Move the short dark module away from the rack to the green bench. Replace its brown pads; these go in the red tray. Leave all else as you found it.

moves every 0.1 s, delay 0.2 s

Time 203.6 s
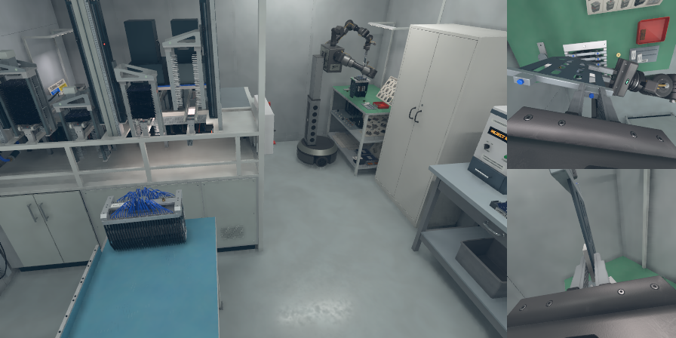C531 R850717999522499598598500478011e828707999 L849687999500600501478501402023e798602999

hold
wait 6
R500500500499500500531
hold
hold
hold
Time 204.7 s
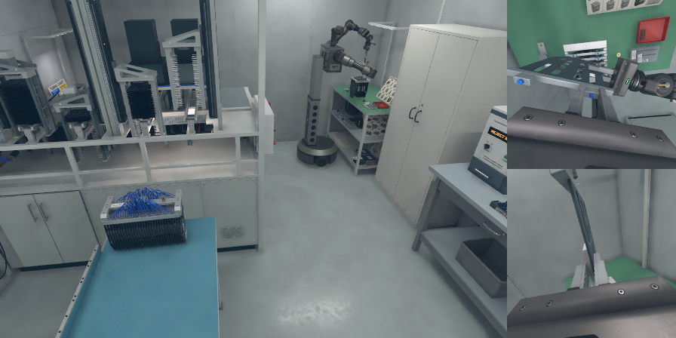C531 R850716999521499598598500479011e828707999 L849687999500600500478500402023e798602999

hold
hold
hold
hold
hold
R499500497
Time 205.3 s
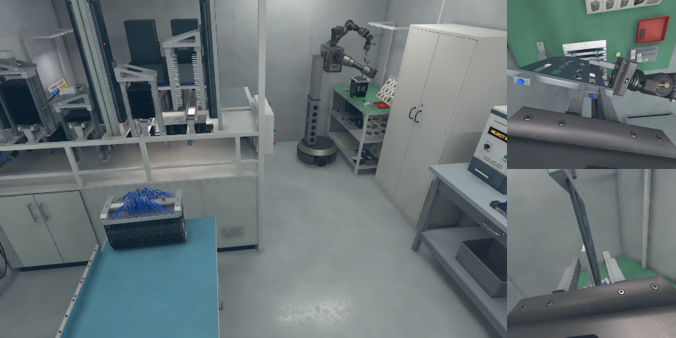C531 R850717999522500598598500478042e828707999 L849687999500600500479500402023e798603999

R498500493
R496500484 L497499499501499500500
R494500474 L494499496501497500500
R492500465e486491468 L489499492501493500500
R490501459498500501500 L483499488500489500500
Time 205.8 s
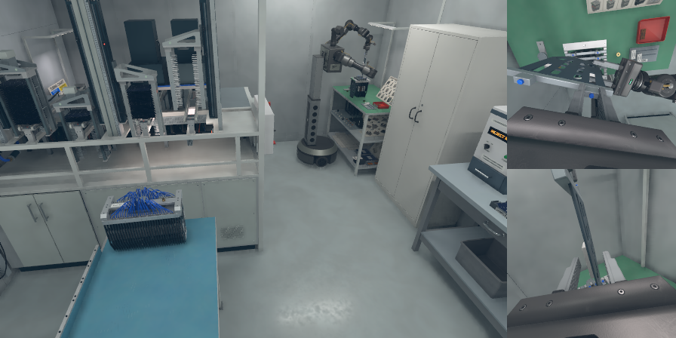C531 R849717999522500598598500478042e825706999 L848687999500600500481500402023e798602999

R489502454495500501500 L479499486500486500500
R488504450492500502500 L477499486500485500500
R487505447490500502500 L480499488500487500500
R487506445488500503500 L485499491501490500500
R488506448488499503500 L489499493501493501500
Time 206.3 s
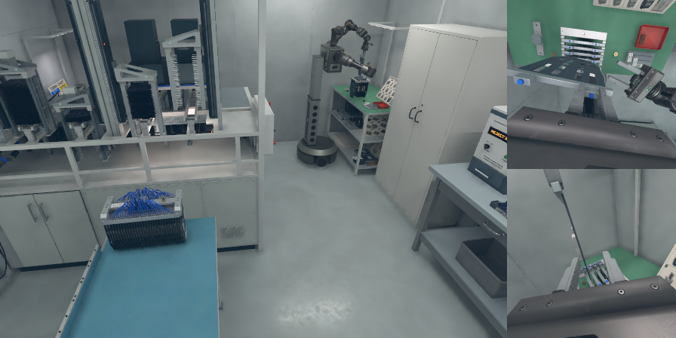C531 R843719999522512597597500477042e813697999 L838687999500600500505500400023e797602999

R489505456489499502500e469472469 L493499495500496501500
R492504466491499502500 L496500498500498500500
R495503477494500502500 L499500501500499500500
R497503486496500501500
R498502491
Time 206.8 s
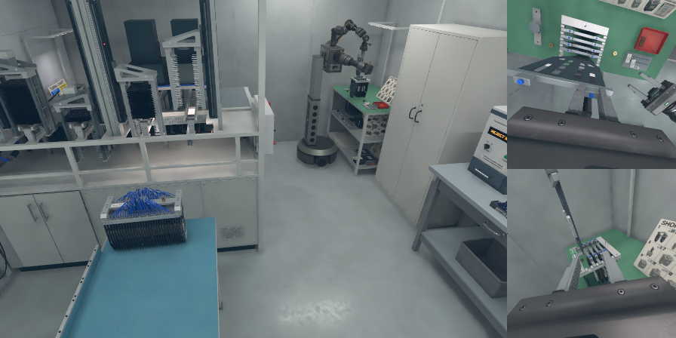C531 R838721999521527594597500478042e798685999 L835687999499600500511500401023e798602999

R499501495498499500500 L500499500
R499500498
hold
hold
hold
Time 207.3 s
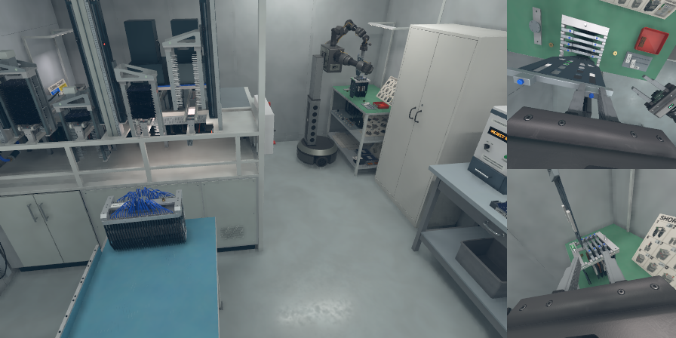C531 R838721999521530593598500478042e796684999 L835687999499600500511500401023e798602999

hold
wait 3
L499504500
L499510500
L499519501
R500500501 L500526501e511510500
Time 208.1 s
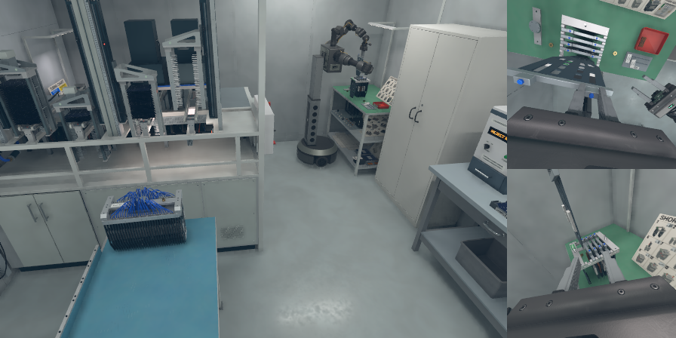C531 R838721999521530593598500478042e796684999 L835689999499600500511500401023e799603999

L500534500e515514498
L500539500e518518497
L499547500e522525497
L499554501e524530495
L500558500e526534493
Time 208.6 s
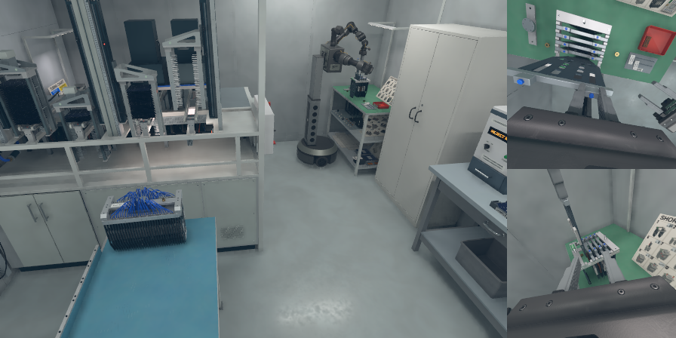C531 R838721999521530593598500478042e796684999 L835705999499600499511500401023e807612999

L500558501e525536492
L499557499e523538491
L499554500e520537491
L499546500e517534491
L499536500e512526493
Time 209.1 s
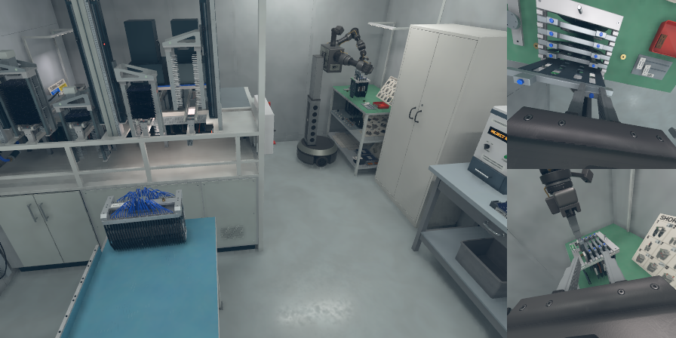C531 R838721999521530593598500478042e796684999 L835736999499600500511500401023e820631999

L499526501e508519494
R499500500 L500519501e505514495
L500515500
L499514500
L500510500
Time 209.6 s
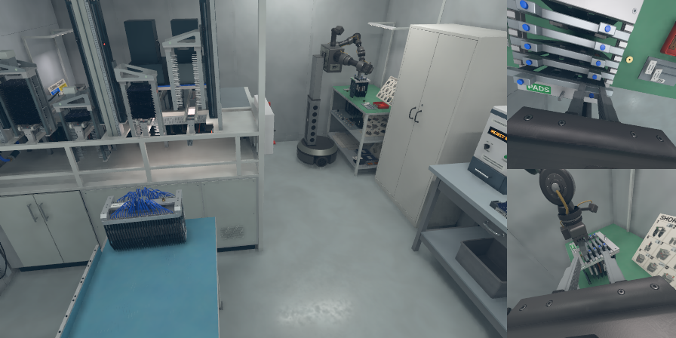C531 R838721999521530593598500478042e796684999 L835752999499600500511500401023e824642999

L499507500
hold
hold
hold
L500501501500500500515
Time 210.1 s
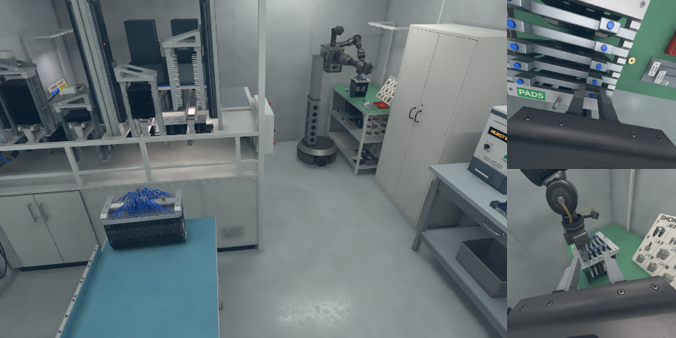C531 R838721999521530593598500478042e796684999 L835756999499600500511500401023e825644999

hold
hold
hold
L500500500
hold
L500497500
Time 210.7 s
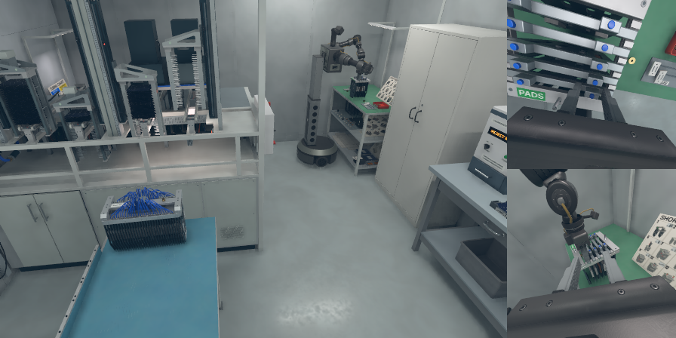C531 R838721999521530593598500478042e796684999 L835756999499600500511500401038e825644999

L500492500
L500482501500500500507
L500472503500500499500
L501471515
L503481536
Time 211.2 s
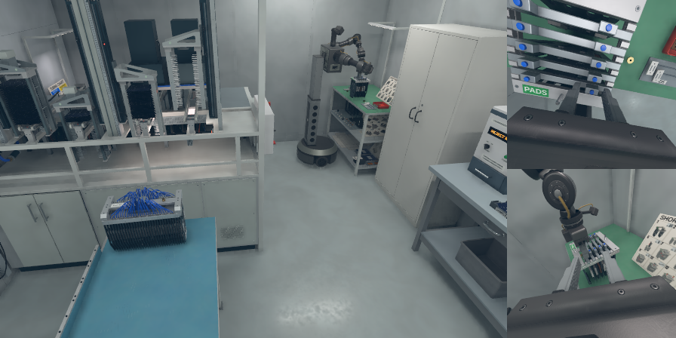C531 R838721999521530593598500478042e796684999 L835749999500600500511500401045e823639999

L505492550e495496548
L506499552e496503548
L505501543e496505541
L503500531e497509531
L501499519e498510522
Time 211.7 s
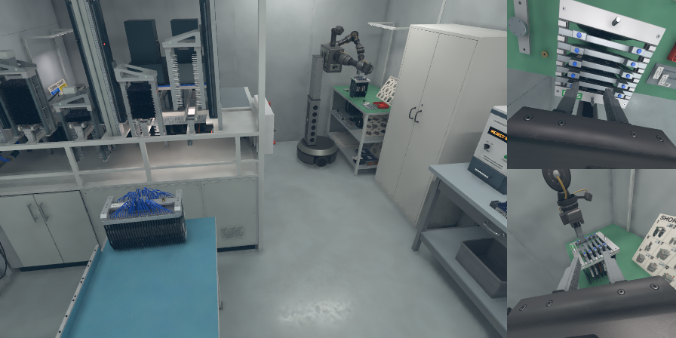C531 R838721999521530593598500478042e796684999 L838744999500600499511499401045e820636999

L501499510
L501500505
L501500503
hold
L500500501
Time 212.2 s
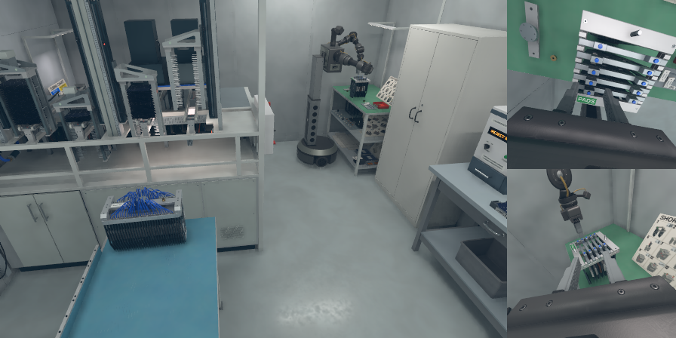C531 R838721999521530593598500478042e796684999 L838744999500600500511500401045e820639999

hold
hold
L499504499
L500509500
L500516500
L500521500
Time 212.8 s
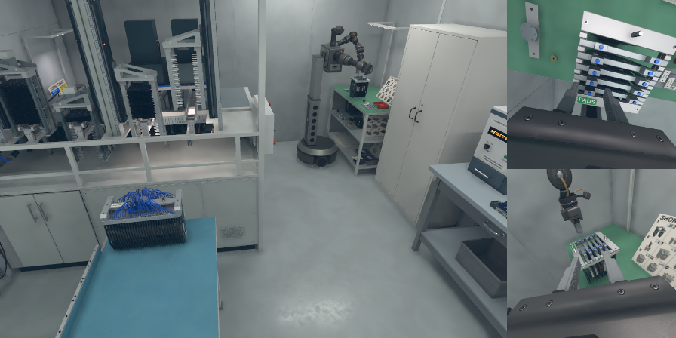C531 R838721999521530593598500478042e796684999 L838745999500600500511500401045e820640999

L500520500
L499517500
L500511500
L499507500
hold
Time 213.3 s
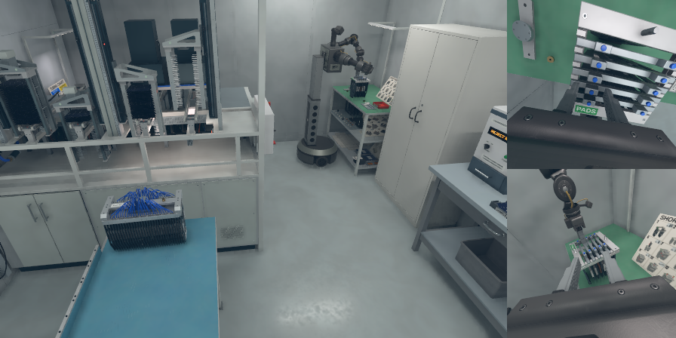C531 R838721999521530593598500478042e796684999 L838755999500600500511500401045e823647999

hold
L500500500500499500460
L500500500500499500460
L500500500500500500460
L500500500500500500470
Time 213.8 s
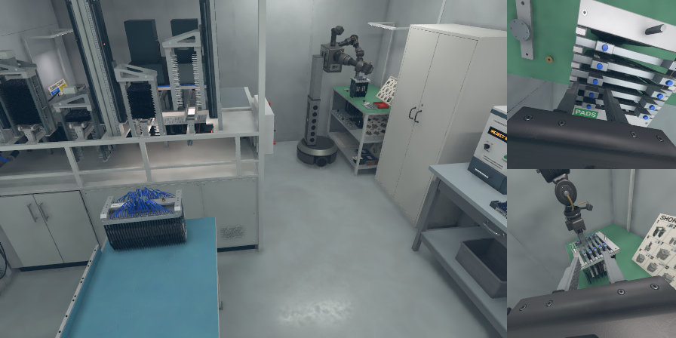C531 R838721999521530593598500478042e796684999 L838756999500600500512500401030e823648999

hold
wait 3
L500495500
L500489500
L500481499
L499475500e492479502
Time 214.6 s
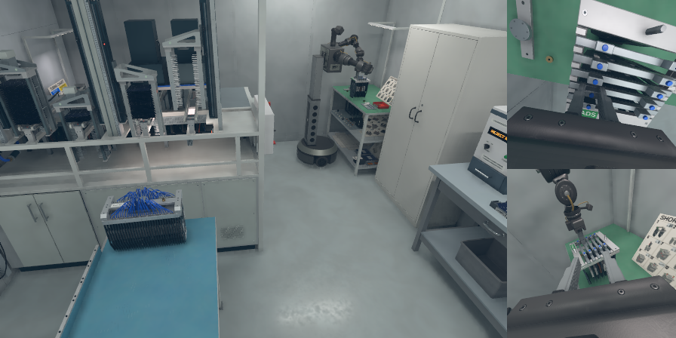C531 R838721999521530593598500478042e796684999 L838754999500600500512500401023e823646999

L499464500
L499455500
L500446500
L500442500
L500439500e475459503
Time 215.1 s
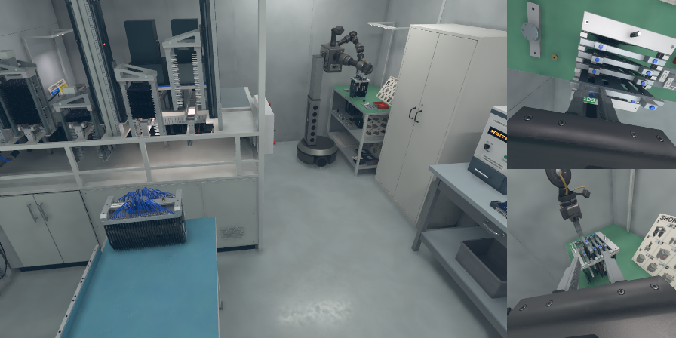C531 R838721999521530593598500478042e796684999 L838735999500600500512500401023e816632999

L500439500e474461501
L500439500e473464500
L500439499e473467499
L500440499e473468496
R500500501500500500494 L501443498500497499500e475472493
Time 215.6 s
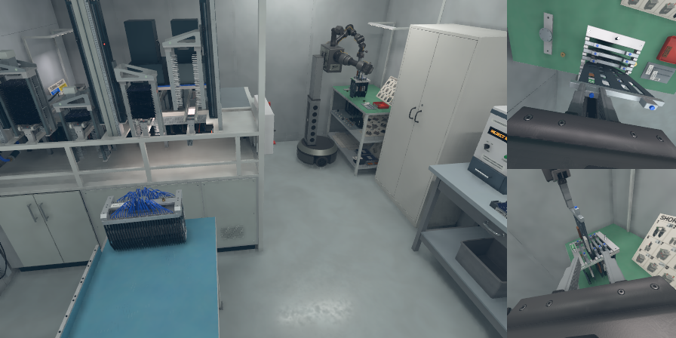C531 R838721999521530593598500478042e796684999 L838707999499600500512500401023e803613999

R501500504501500500500 L505461492500486499500e487484488
R502499510502500500500 L509482485500474500500e501496484
R505497519504500499500 L512496481500467500500e510504483
R508496528507500499500 L513500481500465500500e513506483
R509496537508500498500 L512501481499465500500e512507484
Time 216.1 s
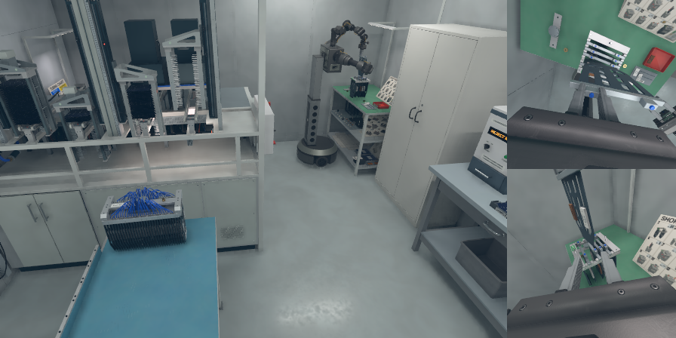C531 R838721999521528594598500479036e800685999 L840687999500600501536500407023e799606999

R508495541509501498500 L511500482499466500500
R508494543509501498500 L509499482499467500500e507504481
R508493543510500498500 L509499482499467500500e504501480
R508494539509500498500 L508499484500472499500
R507496535508501498500 L508499487500477499500
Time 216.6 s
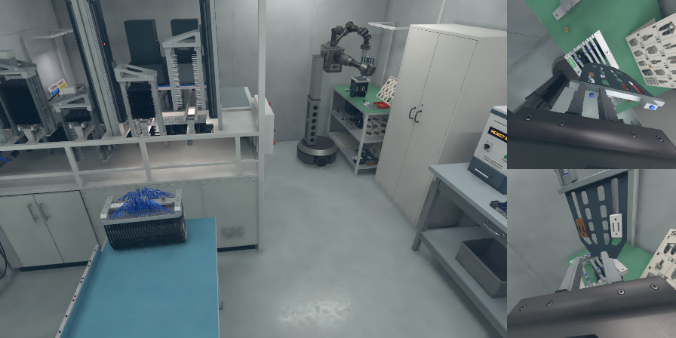C531 R843718999521513597598500478036e814696999 L846687999499600500583501445023e803609999

R506496528506501498500e515514525 L506499490499483500500
R504497521505500499500 L504499493499487500500
R502498513503500499500 L501499496500492499500
R500499507 L500499498500496499500
hold
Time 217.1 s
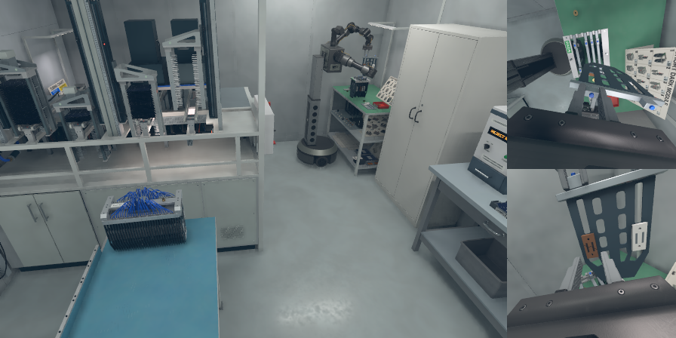C531 R846717999522501598598500478036e821703999 L850687999500600500597500477023e806610999

R500499500501500500500
R500500500
hold
hold
hold
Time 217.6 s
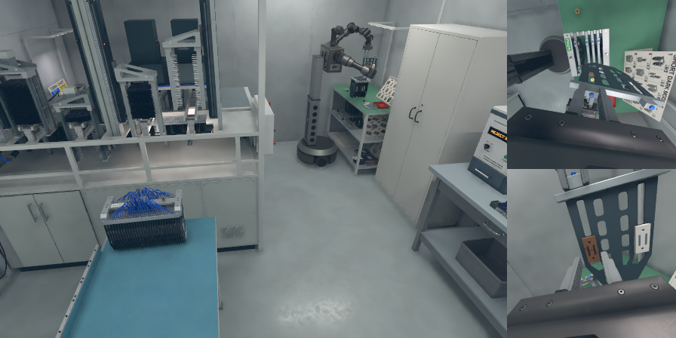C531 R847716999522500598598500478036e821704999 L850687999500600500598500478023e806611999

hold
hold
R501500505
R502500511
R504500518
R505500522
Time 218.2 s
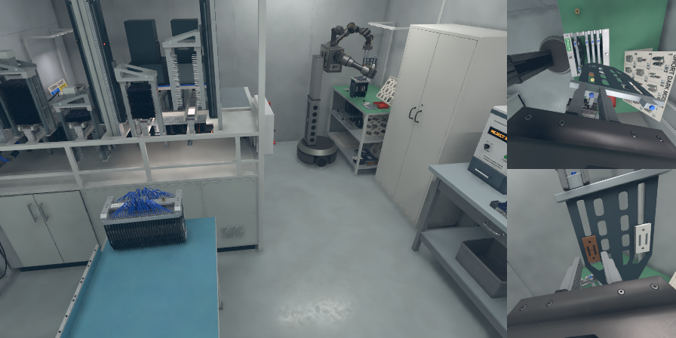C531 R847716999522500598598500478036e822705999 L849687999500600500598500478023e806611999

R505500521
R503500517500501500500 L499499500500499499500
R502500511
R501500507
hold
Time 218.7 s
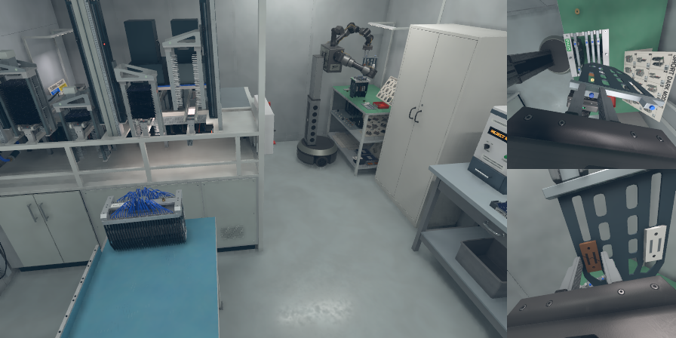C531 R849717999522500597597500478036e826707999 L849687999500600500598500479023e806610999

L500499499
R500499500500500500464
hold
hold
hold
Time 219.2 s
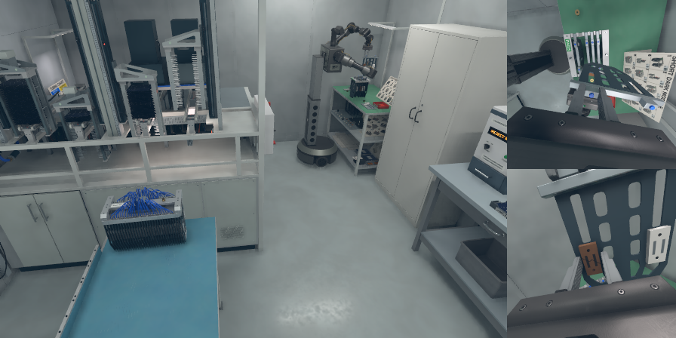C531 R849717999522500597597500478031e827707999 L850687999500600501598500479023e806610999

hold
hold
R500500500500502500500
R499500500500505500500
R499500499500508500500
R499499499500509500500
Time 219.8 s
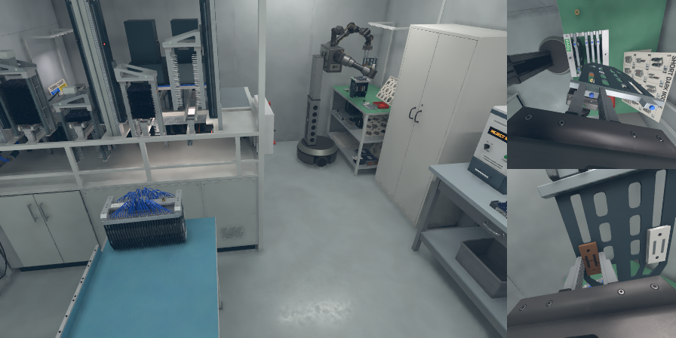C531 R849717999527500596596500473028e826708999 L850687999500600501598500479023e806610999

R498500498500507500500e499505501
R498500496500505500500
R497500489499502500500
R496500481498499501500
R494501471497497501500
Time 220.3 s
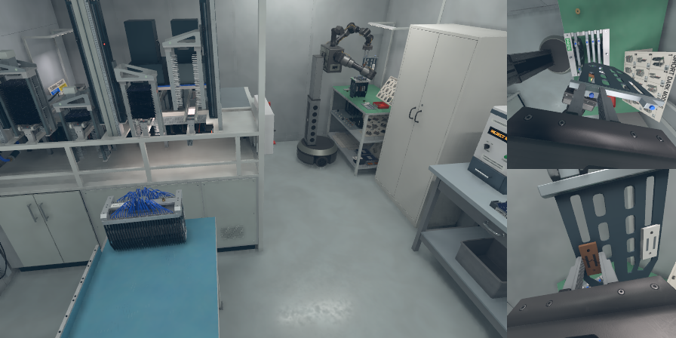C531 R849717999536500593593500464028e825710999 L849687999500600500598500479023e806611999

R492502462495496502500
R493508453492496504500
R497513446489497507500
R504523444486501511500e475464458
R512532444484506515500e478466468
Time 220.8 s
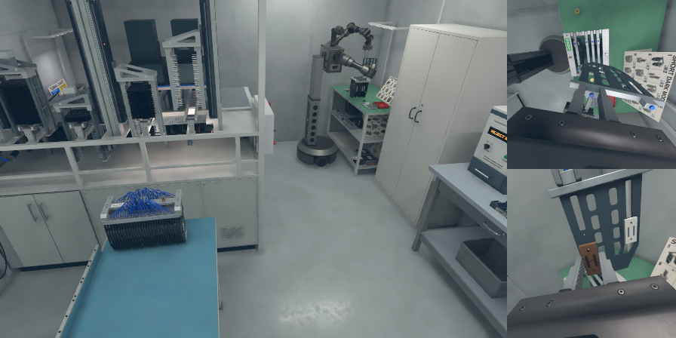C531 R846720999530513594595503469028e816699999 L849687999500600500598500479023e806611999

R521543446481512519500
R528551449479516522500
R532555452478519524500
R534556453478521524500
R534556453477522524500
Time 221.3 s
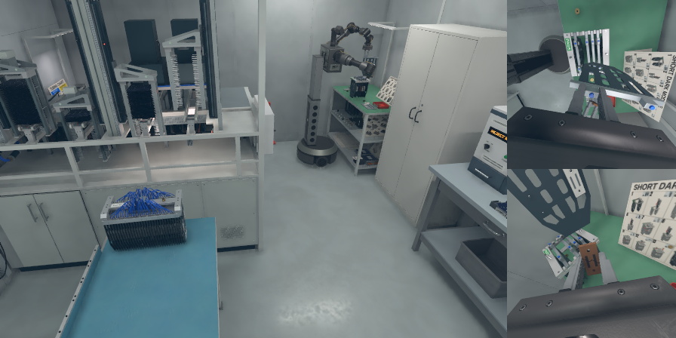C531 R858745999537557573579522443028e810686999 L849687999500600500598500479023e806611999

R532555454477522524500e529486527
R531555453477522524500
R530553454477522523500
R528551456478521522500
R525546459480519521500
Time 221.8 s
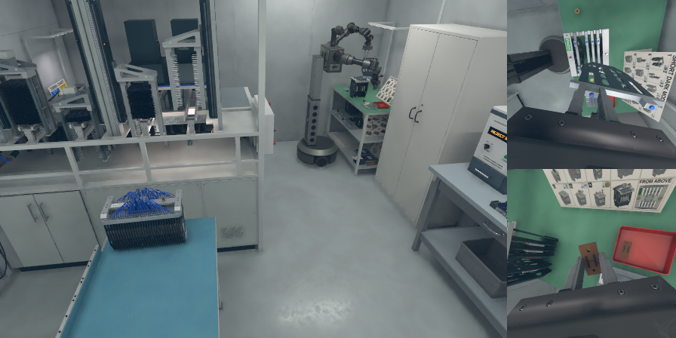C531 R873771999527589535545521413028e823682999 L849687999500600500598500479023e806611999

R520539466483516518500
R516531473486513514500
R511521481490509510500
R507515487493506507500
R504509492495504504500
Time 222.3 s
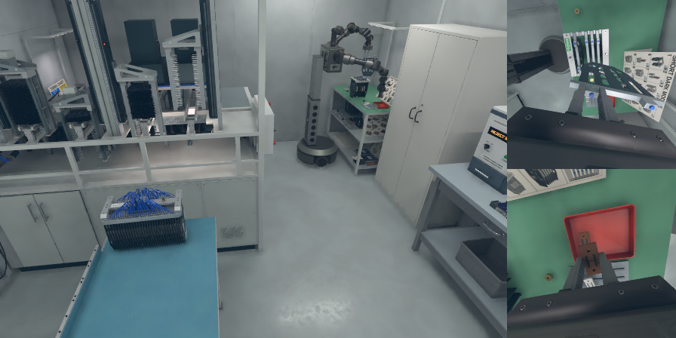C531 R883789999504600505516504401028e835688999 L850687999500600500598500479023e806611999

R503505496497502502500
R501502499
R500501499
hold
hold
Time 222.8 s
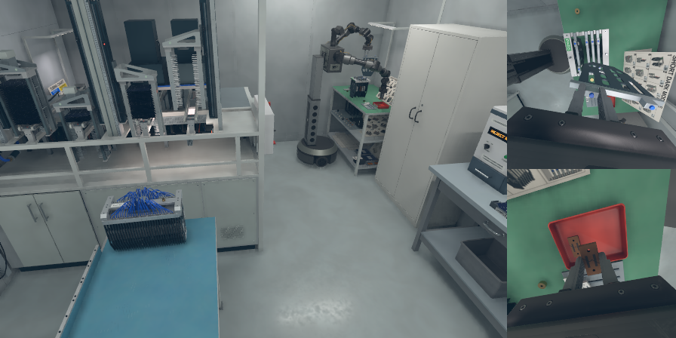C531 R884792999500600500512500401028e837690999 L850687999500600500598500479023e806611999

hold
R500504501
R500510501
R499519500
R500525500
R500528500
R500527501
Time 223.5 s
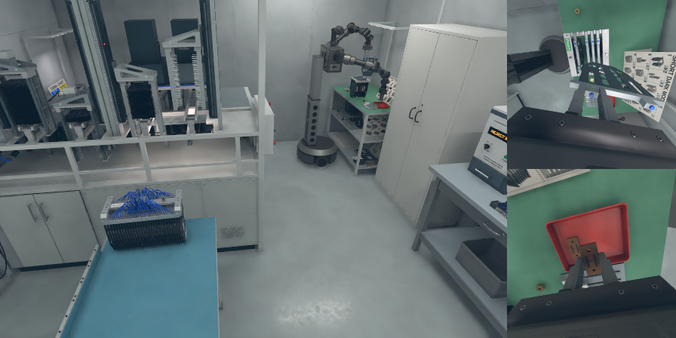C531 R884797999500600500512500401028e837695999 L849687999500600500598500479023e806611999

R499523500
R500520500
R500517500
R500516500
R500511500
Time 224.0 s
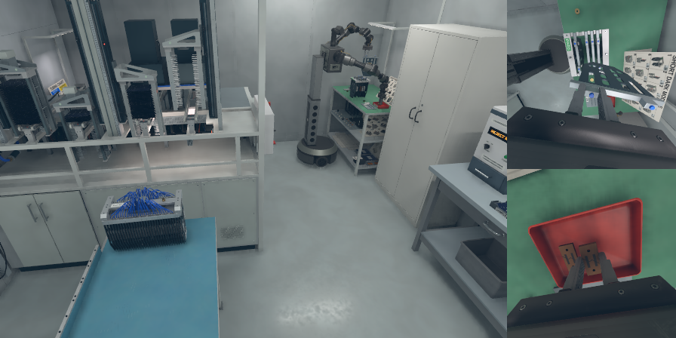C531 R884811999500600501512501401028e836704999 L849687999500600500598500479023e806611999

R499507500
R500503500
hold
hold
hold
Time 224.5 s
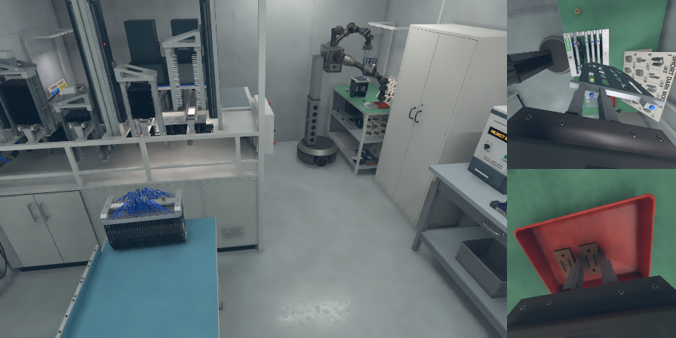C531 R884814999500600500512500401028e835708999 L849687999500600500598500479023e806611999

R500500500500500500510
hold
hold
hold
R499496500
R499492500
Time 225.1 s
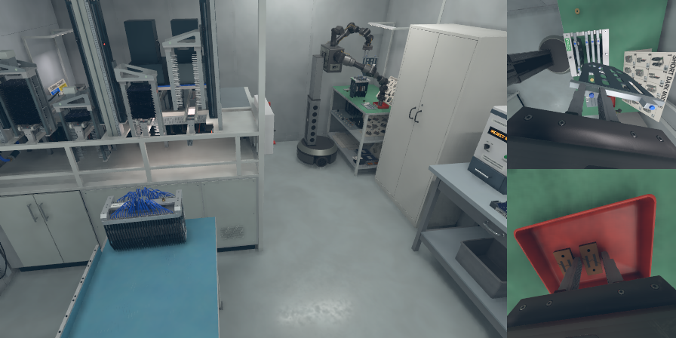C531 R884814999500600501512500401038e835708999 L849687999500600500598500479023e806611999

R500483500
R500473500
R495466500
R485465503500499499500
R471474505500496498500e493474460
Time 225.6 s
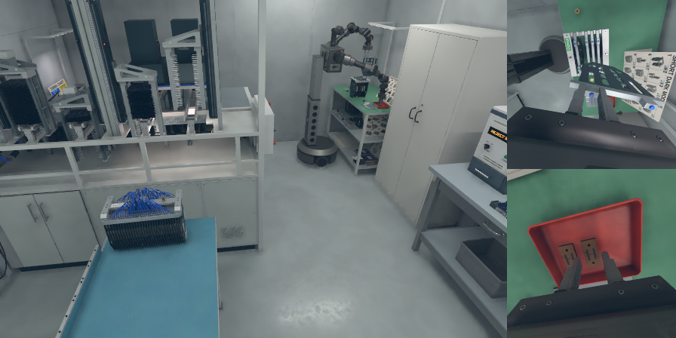C531 R884804999501600500512500401038e836699999 L850687999500600500598500479023e806611999

R455487507500494496500e487484456
R445498510501493495500e483494458
R442501511502493495500e483500465
R445502511501493495500e485502473
R452502509501494496500e488504481
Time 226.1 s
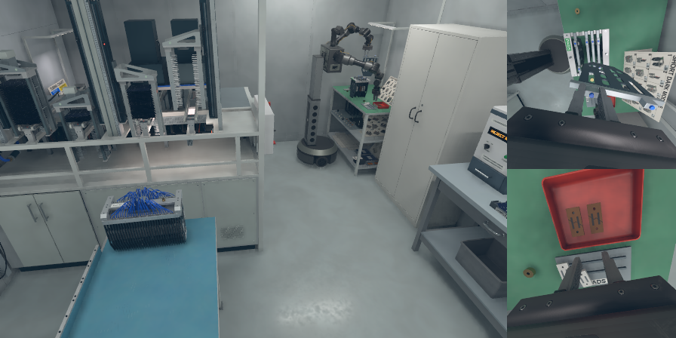C531 R859798999509600502523499403038e830692999 L849687999500600500598500479023e806611999

R463501508501495497500
R473501506501496498500
R481501503
R489501502500499499500
R494500501
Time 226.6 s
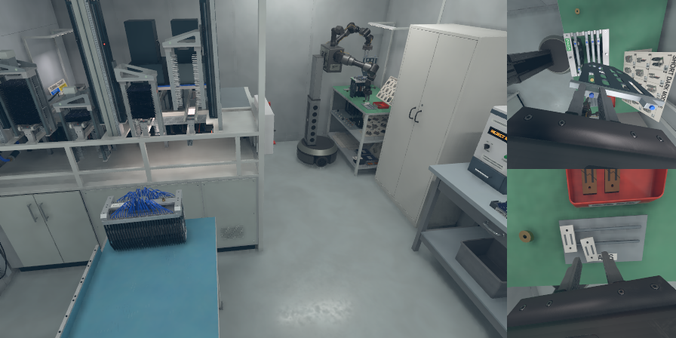C531 R844798999514599503529499404038e825694999 L849687999500600500598500479023e806610999

R497500501500499500500
hold
hold
hold
hold
R502504500500500500496
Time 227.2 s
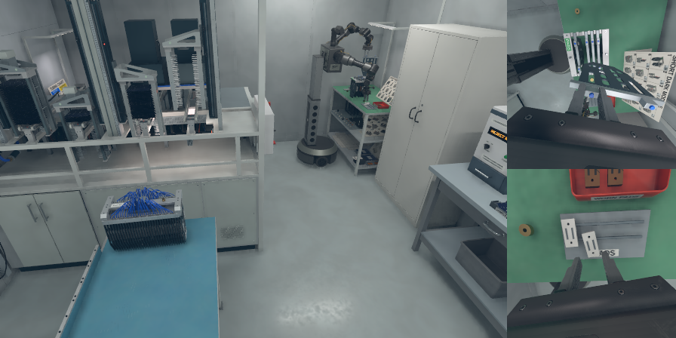C531 R842799999514599503530499405038e825695999 L849687999500600500598500479023e806610999

R504510501
R506519502499500499500
R508524503499499499500
R508523502499499499500
R506519501
R502514501
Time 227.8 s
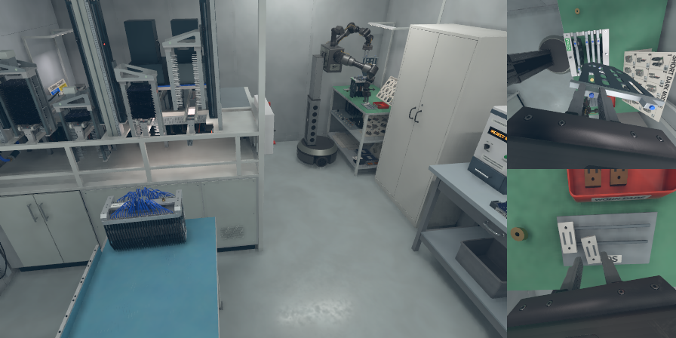C531 R845807999515599502531498405034e826701999 L849687999500600500598500479023e806610999

R500508500
R500503500
R500501500
hold
R500500500500500500466
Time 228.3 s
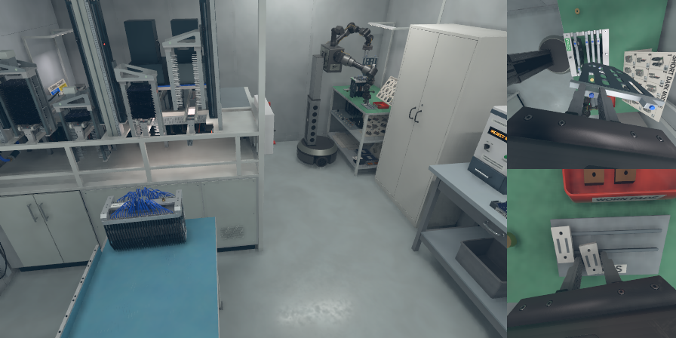C531 R847812999515599502531497405034e826703999 L849687999500600500598500479023e806610999

hold
hold
hold
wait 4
R499495500
R499488500
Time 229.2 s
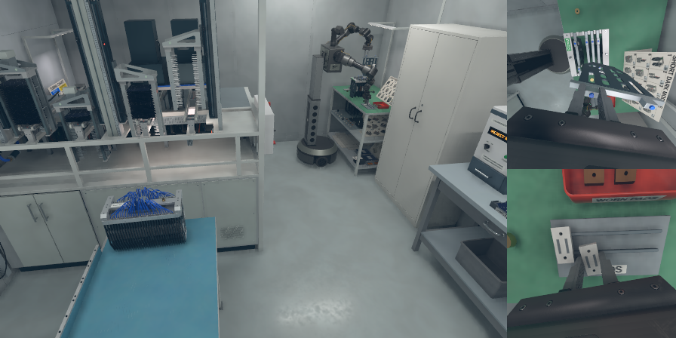C531 R847812999515599502531497405028e826704999 L850687999500600500598500479023e806610999

R500478501e504484497
R500470502500499499500
R500461506503497498500
R499456510506495495500
R500451519511491491500
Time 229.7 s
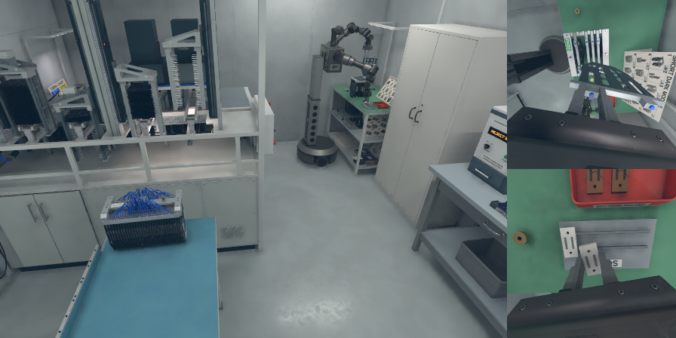C531 R847800999517598504533498406028e826695999 L850687999500600500598500479023e806611999

R499446528515486487500
R498441537520482483500e474486464
R497438543524479480500e467493461
R497435545526478479500e464500464
R497433545526477478500e466504469
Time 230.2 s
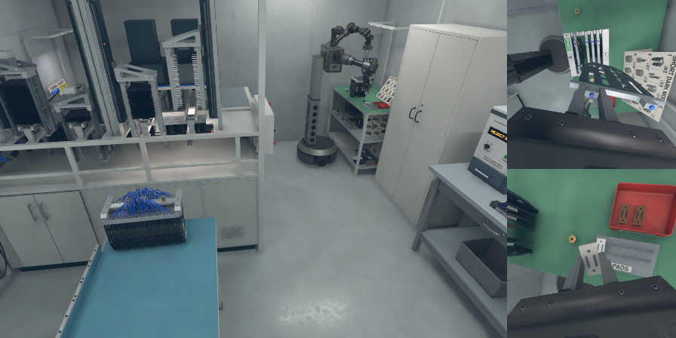C531 R846772999535586537557512419028e816687999 L849687999500600500598500479023e806611999

R496433544526477478500
R495432544526478478500
R495433547526478478500
R496437549525480479500
R499446552523483482500e518516519
